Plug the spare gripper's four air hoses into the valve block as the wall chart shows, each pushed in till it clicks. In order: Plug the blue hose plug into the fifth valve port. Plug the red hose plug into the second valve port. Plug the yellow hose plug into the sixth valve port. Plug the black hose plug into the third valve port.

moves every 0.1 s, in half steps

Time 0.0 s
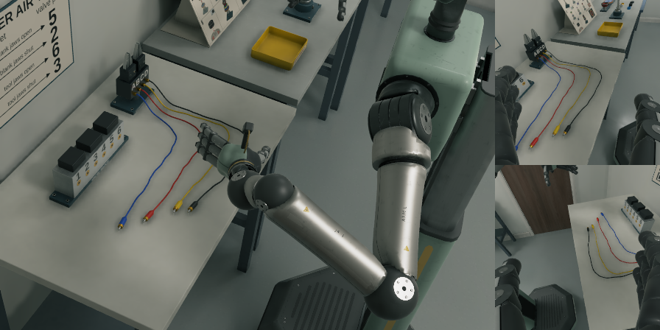C545 R577737645455538419413504550126t500425645i523574647m500574647r477574647e679739691 L526753519491537593598518503126t500576645i523426647m500426647r477426647e599748423

R503498499 L503498499
B501503501
B502510502
B504520503
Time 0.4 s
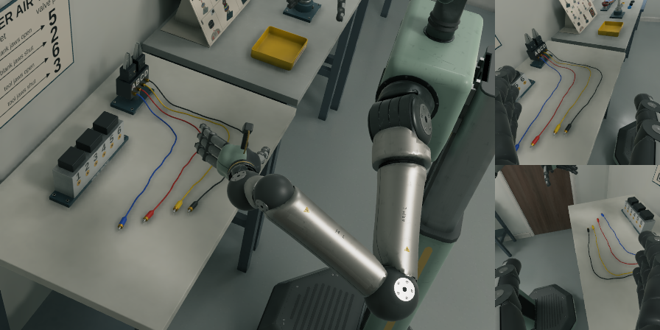C545 R575737643456537419413505549126t500425645i523574647m500574647r477574647e678739690 L525753517490537592598518503126t500576645i523426647m500426647r477426647e598748421

B507530505
B509539508
B511547509
B512554510
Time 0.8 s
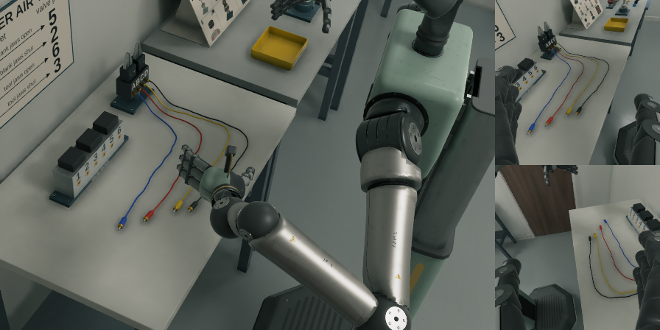C545 R563737625458538418412504547126t500425645i523574647m500574647r477574647e666739676 L515753498488537592598518506126t500576645i523426647m500426647r477426647e592748406

B513559511
B513561512
B514565512
B514566512
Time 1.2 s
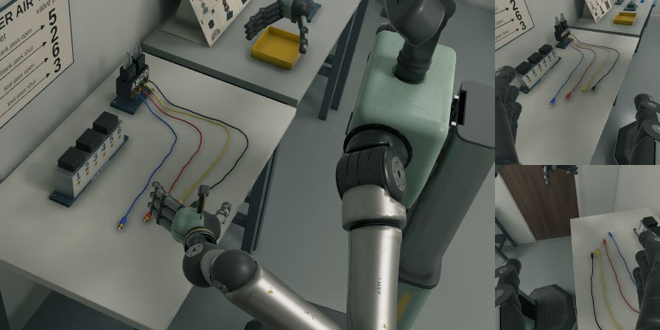C545 R546737598461538416410504544126t500425645i523574647m500574647r477574647e647739654 L503753469485537592598518509126t500576645i523426647m500426647r477426647e583748381

B514565513
B514562512
B513559511
R504500502 B512552510
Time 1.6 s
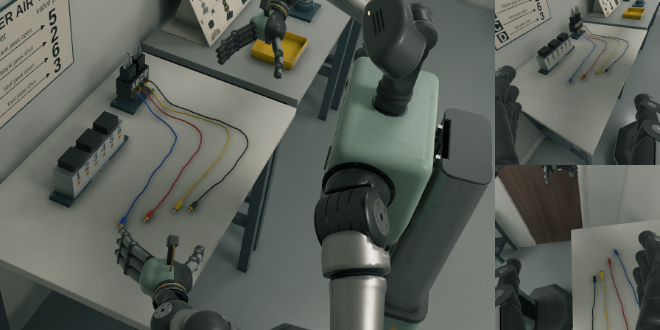C545 R529737570464538415409505541126t500425645i523574647m500574647r477574647e629739630 L491753440482536591598517513126t500576645i523426647m500426647r477426647e575748355

B511546509
L504498505 B509537507
B506529506
B504520504
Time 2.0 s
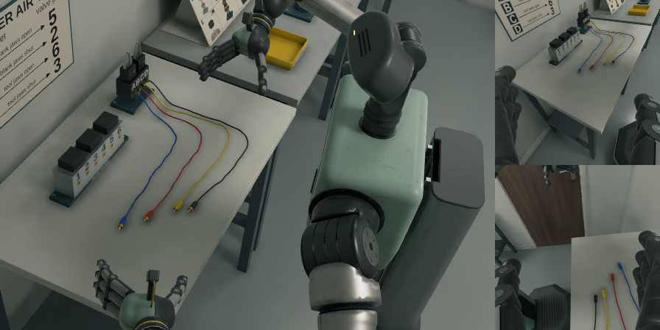C545 R521737554466538414408505539126t500425645i523574647m500574647r477574647e618739614 L485754424480536591597517515126t500576645i523426647m500426647r477426647e570748339

B502509502
hold
hold
hold
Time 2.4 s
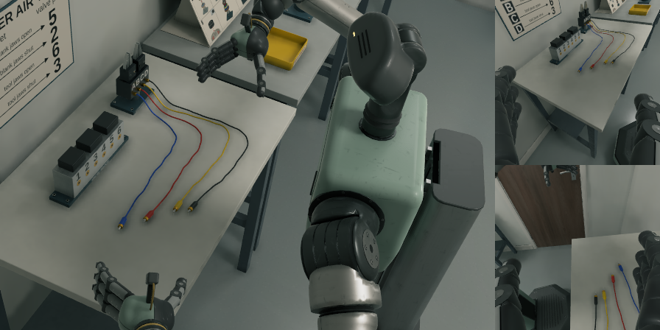C545 R521737554466538414408505539126t500425645i523574647m500574647r477574647e617739612 L485753423480537591597518515126t500576645i523426647m500426647r477426647e570748336

hold
hold
hold
hold
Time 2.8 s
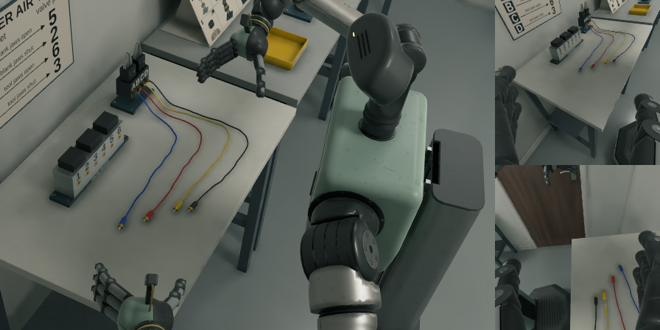C545 R520737553466538414408505539126t500425645i523574647m500574647r477574647e616739612 L485753423480537591597518515126t500576645i523426647m500426647r477426647e570748336

hold
hold
Ri500503499r500503499
Ri500512495r500512495
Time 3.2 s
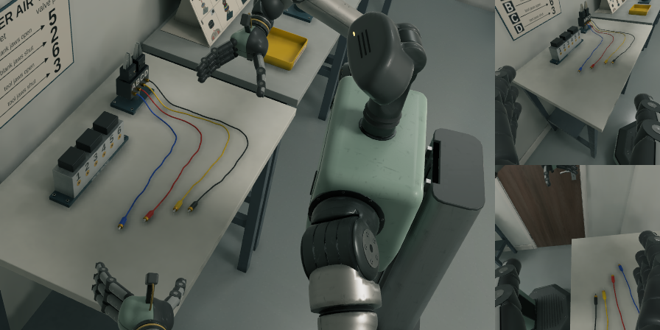C545 R520737554466538414408504539126t500425645i523575646m500574647r477575646e616739612 L485753423480537591597518515126t500576645i523426647m500426647r477426647e570748336

Ri500518491r500518491
Ri500518490r500518490
Ri500518487r500518487
Ri500513490r500513490
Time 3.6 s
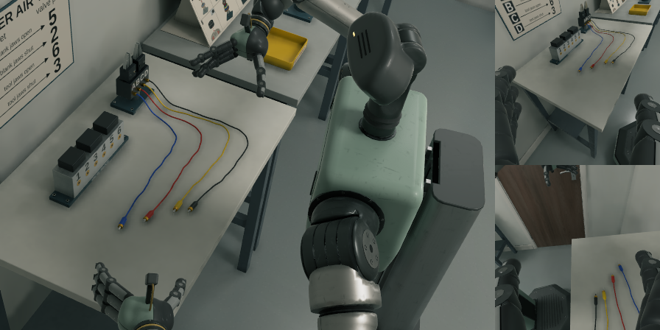C545 R520737554466538414408504539126t500424645i523596635m500574647r477596635e616739612 L485753423480537591597518515126t500576645i523426647m500426647r477426647e570748336

hold
hold
hold
Re496506500
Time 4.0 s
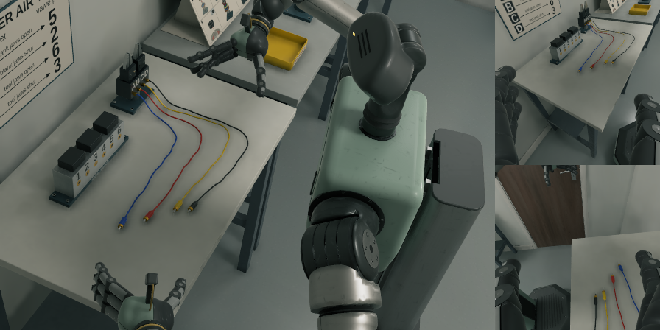C545 R520737554466538414408505539126t500424645i523602629m500574647r477602629e616739612 L485753423480537591597518515126t500576645i523426647m500426647r477426647e570748336

Re488518498
Re483522498
Re481522497
Re480524496
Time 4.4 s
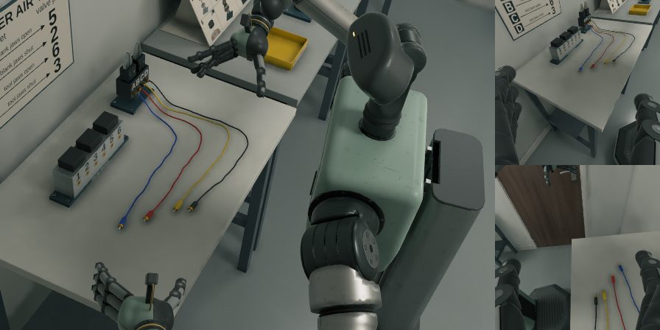C545 R520737554466538414408504539126t500424645i523602629m500574647r477602629e613744612 L485753423480537591597518515126t500576645i523426647m500426647r477426647e570748336

Rt500501500e480524496
R494506499503498508500t500504500m500496500
R484514496503496520500t500507500m500493500e507498499
R471524494504492531500t500510500m500490500e512494499
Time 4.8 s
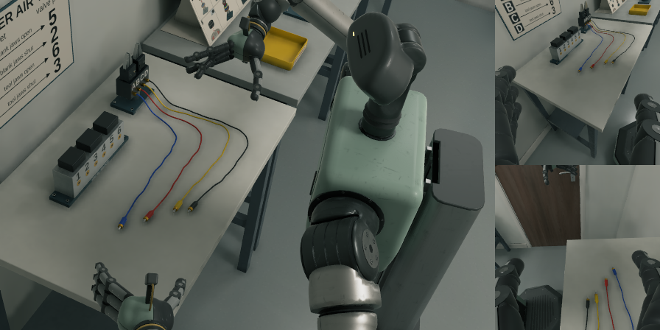C545 R517739553464536414407494536121t500430645i523602629m500568647r477602629e612747611 L485753423480537591597518515126t500576645i523426647m500426647r477426647e570748336

R460536490506488544500t500511500m500489500
R449544480509484552500t500509500m500489500e487508500
R442550469513482557500t500508499m500489499e474498507
R441548458516480556500t500506499m500489499e460492511
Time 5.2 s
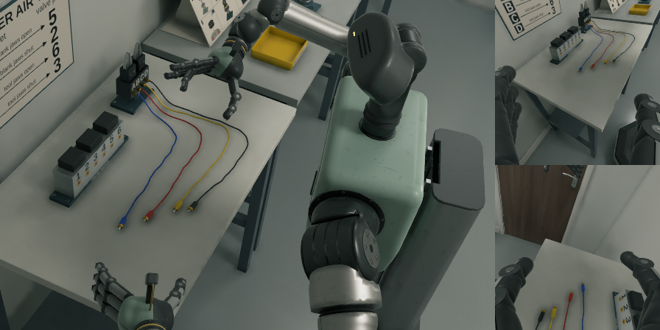C545 R505749548464528411413456522097t500440645i523602629m500555647r477602629e609746612 L485753423480537591597518515126t500576645i523426647m500426647r477426647e570748336

R445546446517480554500t500506500m500489500e445510505
R448542436517478554500t500506500m500489498e430524499
R452540432520476551500t500508500m500489494
R454540424522472552500t500509500m500488489
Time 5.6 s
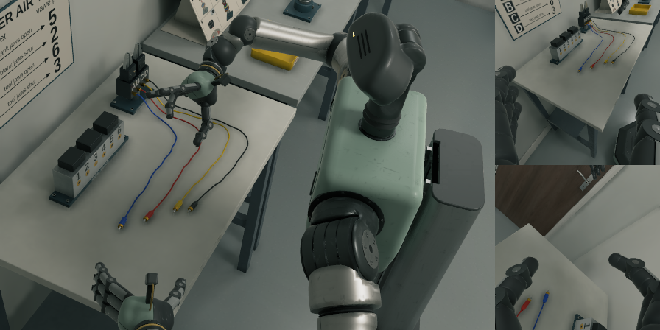C545 R494759534469528409435424499076t500447645i523602629m500541643r477602629e594749612 L485753423480537591597518515126t500576645i523426647m500426647r477426647e570748336

R460540422523470551500t500509499m500489486
R465540421526470550500t500509496m500490489
R469538421528468551500t500509493m500490494
R477536424527468548500t500509490m500490498
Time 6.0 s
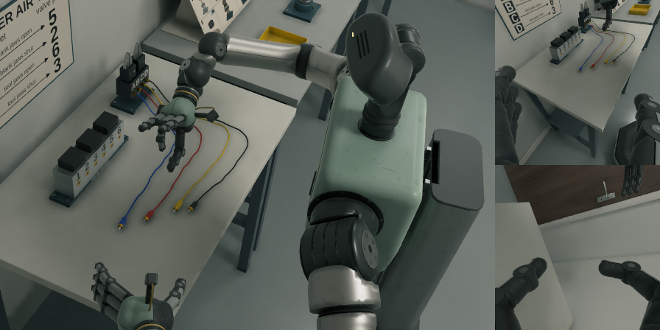C545 R486769516480535409472409471053t500458641i523602629m500528631r477602629e573756607 L485753423480537591597518515126t500576645i523426647m500426647r477426647e570748336

R481538429528466546500t500509488m500495500
R486538436529464544500t500510489m500495500
R489538444529464544500t500509493m500496500
R490542450530464545500t500508497
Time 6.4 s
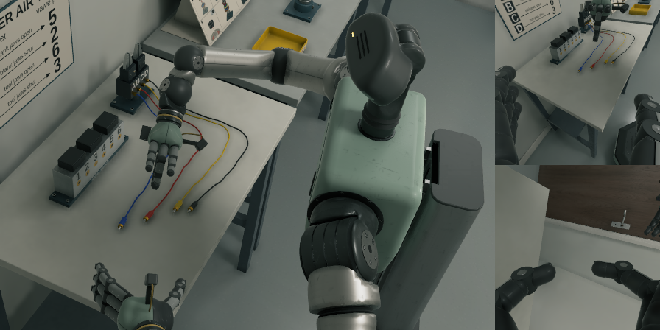C545 R482778502491549414514415450034t500469629i523602629m500522631r477602629e556756599 L485753423480537591597518515126t500576645i523426647m500426647r477426647e570748336

R493544458531462544500t500507500
R493542467530462541500t500506500
R492542476531460539500t500503500m500498499e439462475
R491542486534460538500t500507497i500498501m500490495r500498501e442450481
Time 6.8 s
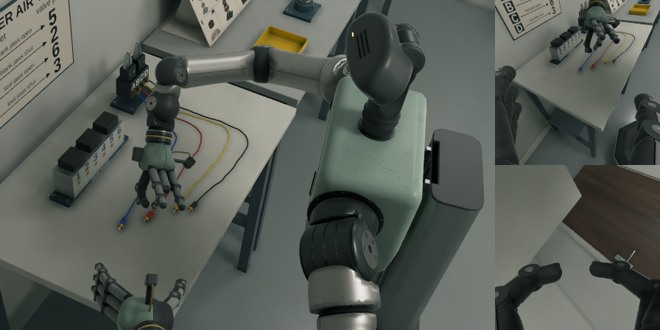C545 R480789495497567426555439443027t500475629i523602630m500519630r477602629e543752593 L485753423480537591597518515126t500576645i523426647m500426647r477426647e570748336

R490542497534460538500t500501500i500500499m500500501r500500499e446446483
R490542506534460534500t500501500i500501499m500499500r500501499e451446481
R487538516534458534500t500501502m500505503e453450478
R482536525537456533500t500501501m500503501e458446478
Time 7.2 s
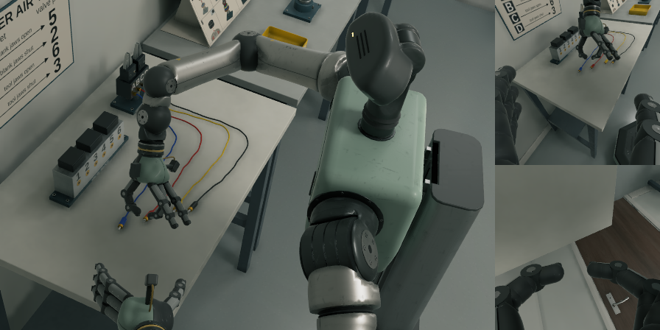C545 R477799498498583445584471454023t500477629i523603629m500518630r477603629e532740589 L485754423480537591597518515126t500576645i523426647m500426647r477426647e570748336

R480534534538458531500e460446477
R477528544537458529500e463444476
R476524555539456525500e468436479
R471520564542458524500
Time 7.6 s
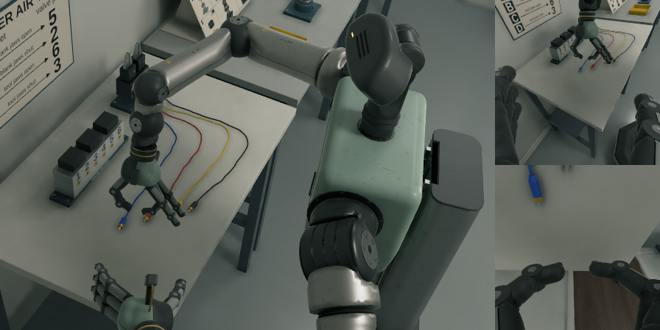C545 R471805509494595470598501481024t500478629i523603629m500520631r477603629e525728585 L485753423480537591597518515126t500576645i523426647m500426647r477426647e570748336

R465520570543456521500
R470532566537462506500e468456458
R477556549527472487500e452462432
R483568532519482476500e453482414
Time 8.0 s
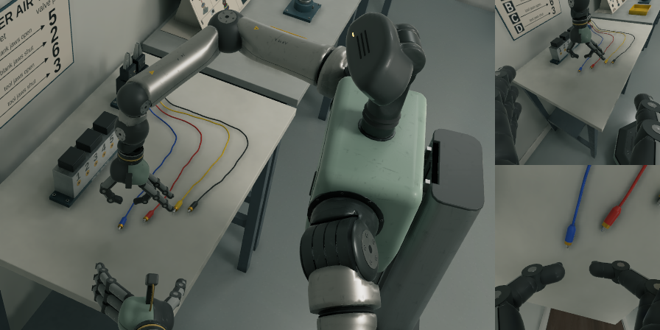C545 R465815521500600493600501508024t500478629i523603629m500520631r477603629e517718575 L485753423480537591597518515126t500576645i523426647m500426647r477426647e570748336

R490560515511492474500e460502418
R498536504503498481500e474506441 Le498498499
R504516502
hold
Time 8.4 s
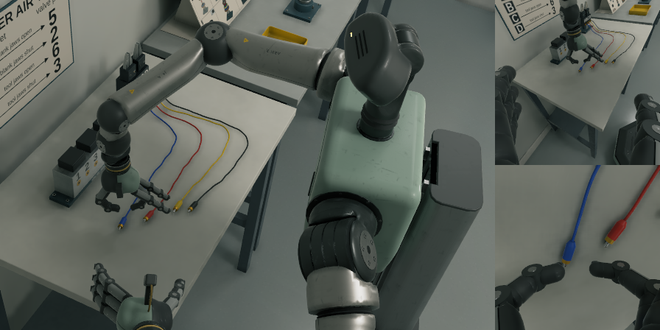C545 R464822522511599496599489510024t500478629i523603629m500520631r477603629e511719563 L485753422480537591597517515126t500576645i523426647m500426647r477426647e570748336

hold
hold
hold
hold
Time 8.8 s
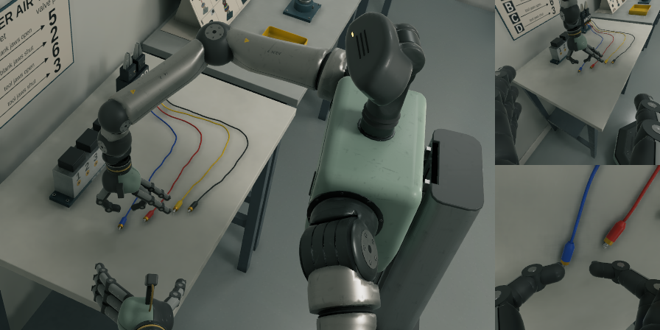C545 R464822522511599496599490510024t500478629i523603629m500520631r477603629e511719563 L485753423480537591597518515126t500576645i523426647m500426647r477426647e570748336

R503498499
R504496500
hold
hold
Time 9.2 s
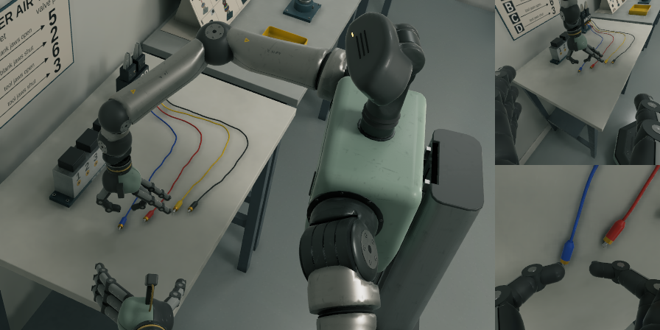C545 R464822522511599496599490510024t500478629i523603629m500520631r477603629e511719563 L485753423480537591597518515126t500576645i523426647m500426647r477426647e570748336

hold
R497518501500504500500
R494538499500506500500
R496546500500504500500
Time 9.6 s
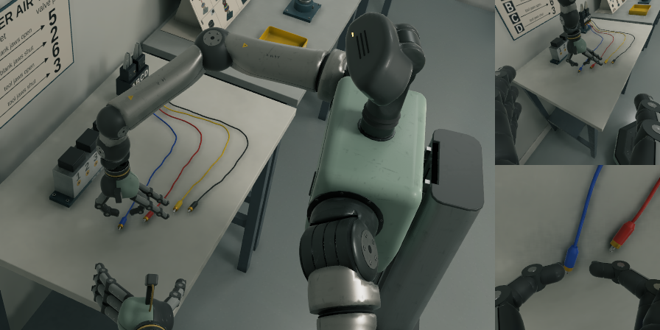C545 R463827522511599495599489508024t500478629i523603629m500520631r477603629e511722561 L485753423480537591597518515126t500576645i523426647m500426647r477426647e570748336

R497546501
R499536502
R504522502
R504512502
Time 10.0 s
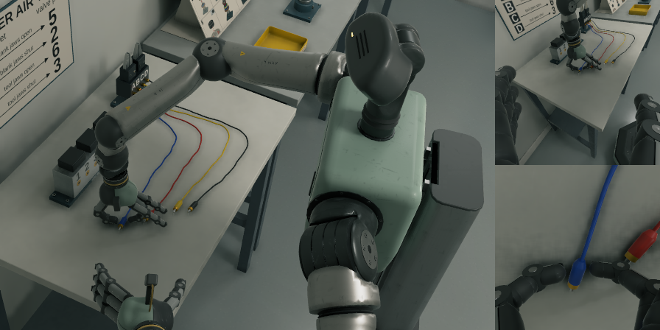C545 R462834522510599495599490507023t500479628i523603629m500520631r477603629e510726558 L485753423480537591597518515126t500576645i523426647m500426647r477426647e570748336

R506508501500502500500
Rt500503501m500497500
Rt500504502m500495500
hold
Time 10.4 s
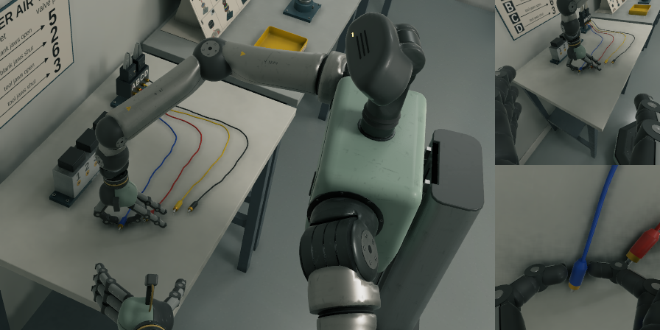C545 R462834522510599495599490506017t500482627i523603629m500517631r477603629e511727559 L485753423480537591597518515126t500576645i523426647m500426647r477426647e570748336

Rm500495500
Rt500502502m500495500
R507506504m500495500
Rt500500501i500499501m500495497r500499501
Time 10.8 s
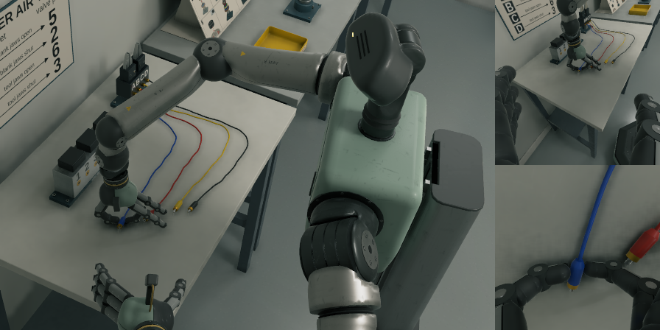C545 R462834522510599495599490506012t500484628i523603629m500513631r477603629e511727559 L485753423480536591597518515126t500576645i523426647m500426647r477426647e570748336

Rt500507496i500495504m500485490r500495504
Rt500513492i500494505m500476481r500494505
Rt500515490i500494505m500475480r500494505
Rt500516491i500494505m500475482r500494505
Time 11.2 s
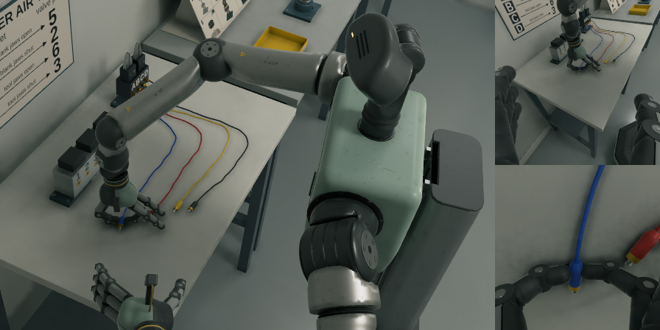C545 R462834522510599495599490507007t500485626i523597634m500510627r477597634e511727558 L485753423480537591597518515126t500576645i523426647m500426647r477426647e570748336

Ri500494505m500476484r500494505
Rt500516492i500493505r500493505
Ri500493505r500493505
hold
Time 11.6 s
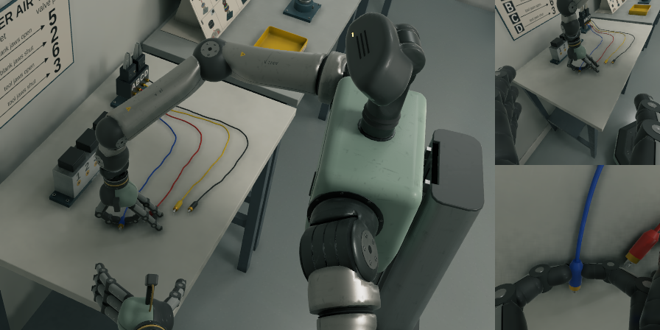C545 R462834522510599495599490506007t500486626i523591638m500510628r477590639e511727558 L485753423480537591597518515126t500576645i523426647m500426647r477426647e570748336

R505490503t500516491i500494504m500475483r500495503
R506468505i500496503r500497502
R506444514499512506500
R509432530497534514500m500475482r500498501
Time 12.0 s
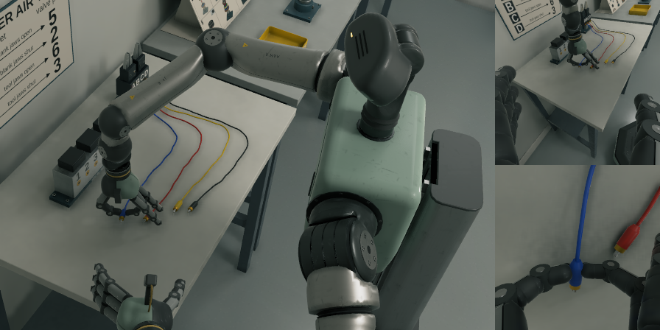C545 R462826524507600495600493499007t500486627i523588641m500510629r477587642e512723563 L485754422480536591597517515126t500576645i523426647m500426647r477426647e570748336

R512438545494552524500t500516490i500501499r500499500
R513454552492560532500
R511470556490566531500r500498501e569498597
R509478559487572525500r500496502
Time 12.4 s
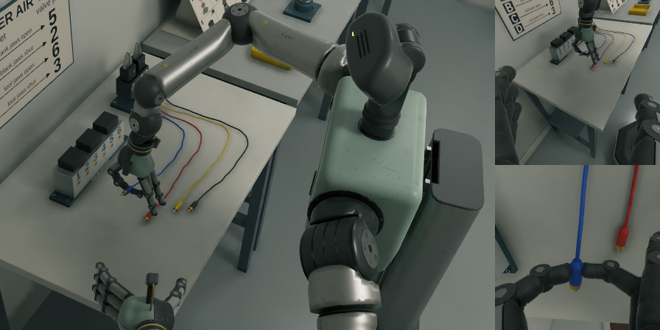C545 R464817536481598491587513453007t500486627i523585643m500510629r477584642e525720587 L485753423480537591597518515126t500576645i523426647m500426647r477426647e570748336

R506484562484574517500
R505492564482572509500
R504496565481572501500t500516489r500497501
R502500569482572495500
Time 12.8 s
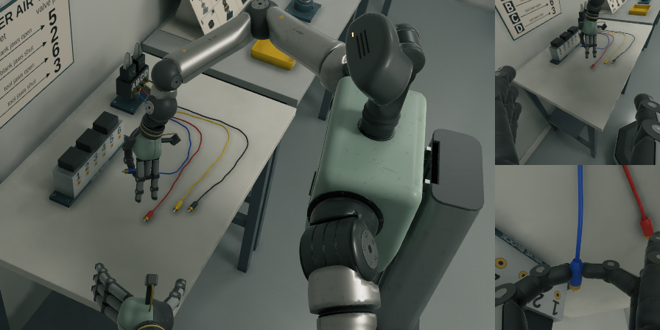C545 R464815550472596492548507412006t500486627i523584643m500510629r477580644e538723600 L485753423480537591597518515126t500576645i523426647m500426647r477426647e570748336

R498504569484570487500
R494508567484570478500r500498501
R489514564485566472500e474502480
R481520562486564470500e465504468
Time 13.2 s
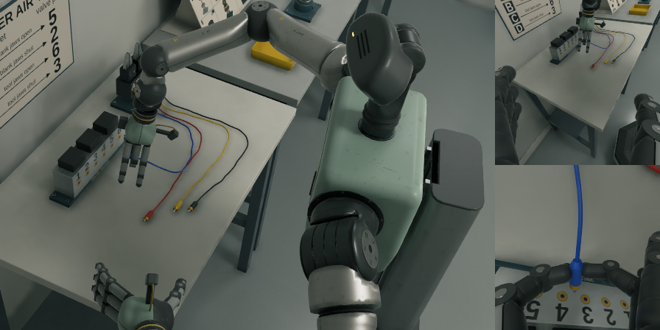C545 R462818565485599493497492400006t500486627i523584643m500510629r477578645e538725599 L485753423480537591597518515126t500576645i523426647m500426647r477426647e570748336

R476522555492550477500
R476526542497526489500
R482520526499510497500
R493508512
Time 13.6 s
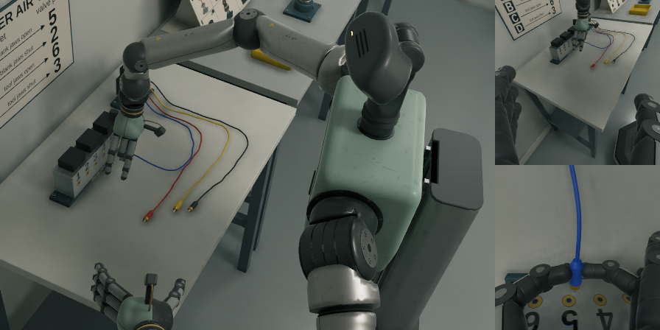C545 R457823572492599491477490403006t500486627i523584643m500510629r477578645e532727593 L485753423480537591597518515126t500576645i523426647m500426647r477426647e570748336

hold
hold
hold
R499498506
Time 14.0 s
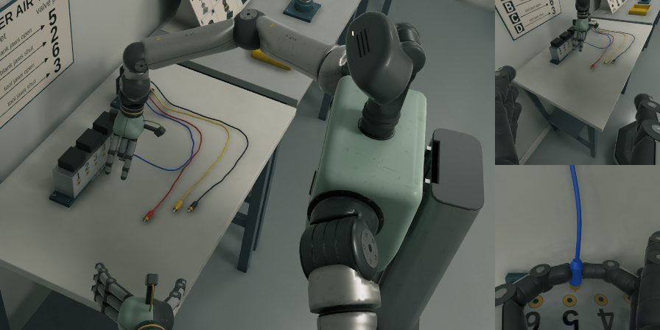C545 R457823573491599492477490403006t500486627i523584643m500510629r477578645e532727593 L485753423480537591597518515126t500576645i523426647m500426647r477426647e570748336

R496500512500502500500
R494500511
R492498507
R487498507
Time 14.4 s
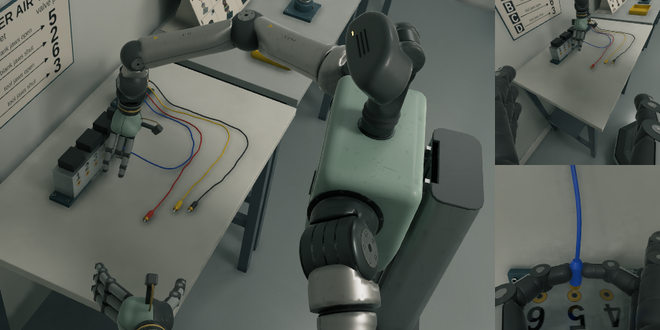C545 R455823575491599492476490403006t500486627i523584643m500510629r477578645e531727592 L485753423480537591597518515126t500576645i523426647m500426647r477426647e570748336

R485498508
R483498507502500501500m500475483
R482496509
R477494510501500503500
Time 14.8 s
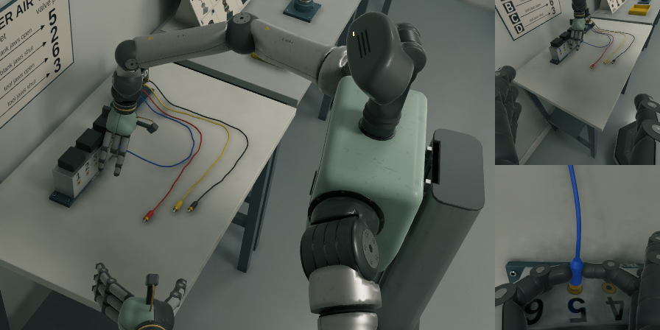C545 R452823576492599492477490403007t500486627i523584643m500510629r477578645e528727588 L485753423480536591597518515126t500576645i523426647m500426647r477426647e570748336

R474494511502500505500
R477494508t500515490m500474480
hold
R495496502499502502500
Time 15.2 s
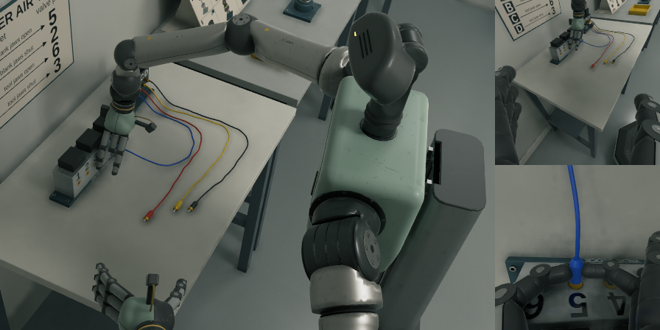C545 R451823576490599493476491403006t500486627i523584643m500510629r477578645e527728587 L485753423480536591597518515126t500576645i523426647m500426647r477426647e570748336

R503496499
R508498497498500499500
R511498497
hold
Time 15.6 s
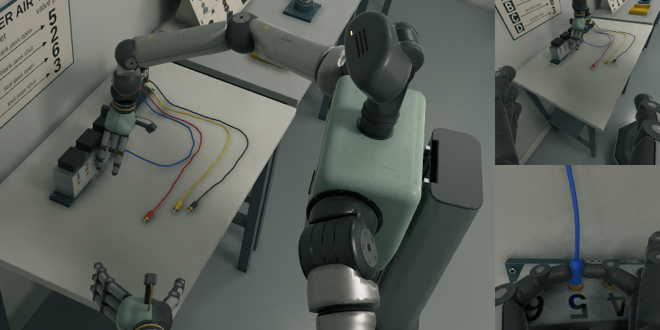C545 R452823576490599492476490403006t500486627i523584643m500510629r477578645e528727589 L484753423480537591597517515126t500576645i523426647m500426647r477426647e570748336

hold
hold
hold
hold
R504498500
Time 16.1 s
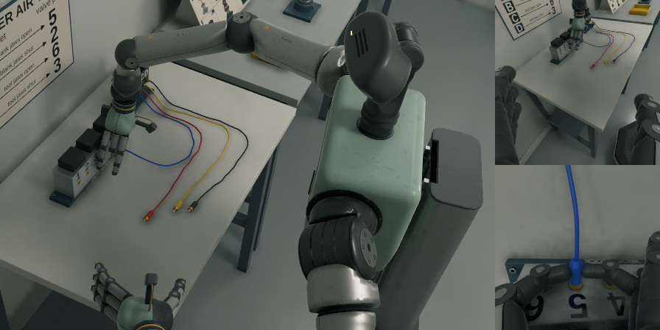C545 R452823576491599492476490404006t500486627i523584643m500510629r477578645e528727589 L485753423480537591597517515126t500576645i523426647m500426647r477426647e570748337

hold
hold
R504498500
R502498501
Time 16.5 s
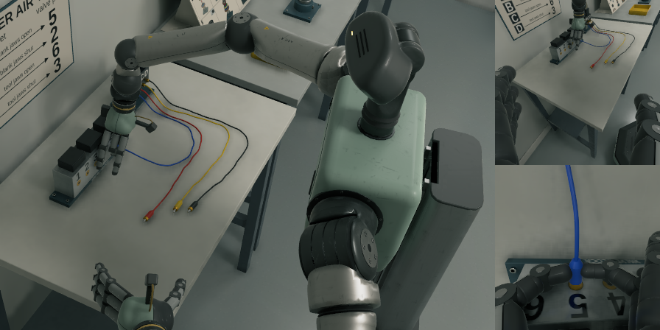C545 R452823576491599492476490403006t500486627i523584643m500510629r477578645e528727589 L485753423480537591597518515126t500576645i523426647m500426647r477426647e570748336

hold
hold
hold
R504498500t500515490m500475481
Rt500507496i500502499m500487493
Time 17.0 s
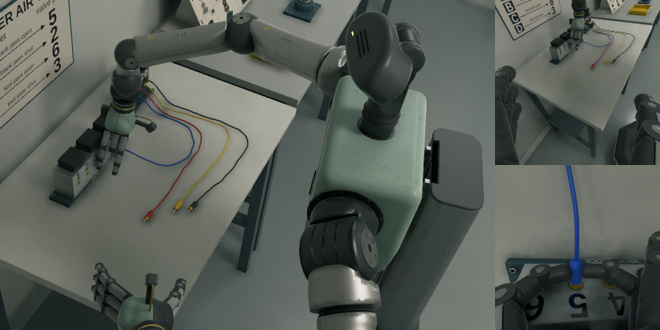C545 R452823576491599492476490403006t500486627i523584643m500510629r477578645e528727589 L485753423480537591597518515126t500576645i523426647m500426647r477426647e570748336

Rt500499500i500501500m500499500
Rm500499500
Rm500500499
Rt500500499m500500499
Rt500499499i500502499m500502499r500503499
Rt500495500i500505497m500506500r500507496
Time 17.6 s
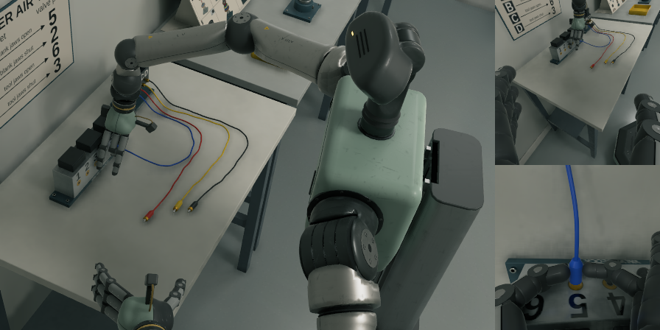C545 R452823576491599492476490403011t500483628i523585642m500512630r477578645e528727589 L485753423480537591597518515126t500576645i523426647m500426647r477426647e570748336

Rt500492501i500510493m500509500r500514492
R502498501t500493501i500511492r500514492
Rt500497501i500507495m500504500r500513491
Rt500500501r500512491
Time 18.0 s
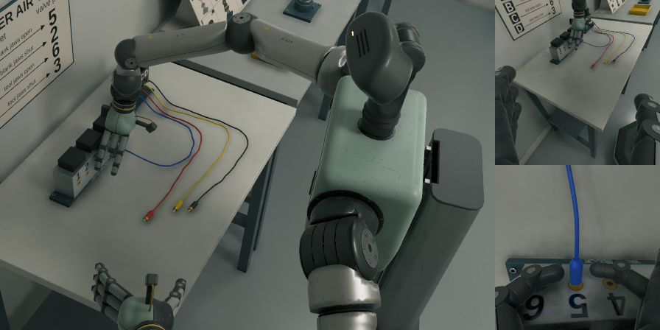C545 R452823576491599492476490403026t500477628i523594636m500520630r477593637e528727589 L485753423480537591597518515126t500576645i523426647m500426647r477426647e570748336

Ri500504496r500509493
R509484496500498500500i500504496r500507495
R520464488500496500500
R533456472503482508500
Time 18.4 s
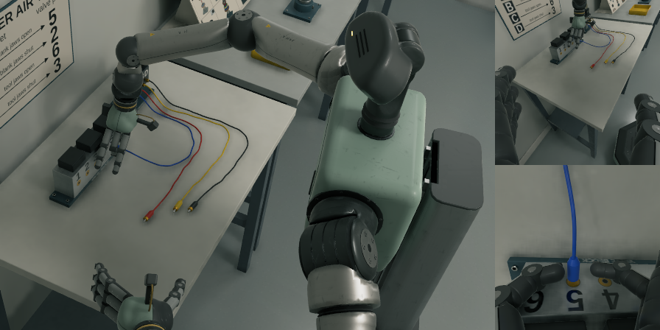C545 R453819575491599492477490403025t500478629i523595636m500520630r477602630e529726591 L485753423480537591597517515126t500576645i523426647m500426647r477426647e570748336

R539458455508462523500m500500501r500501499
R544466442513446532500
R546476434516438533500
R544488428517434527500
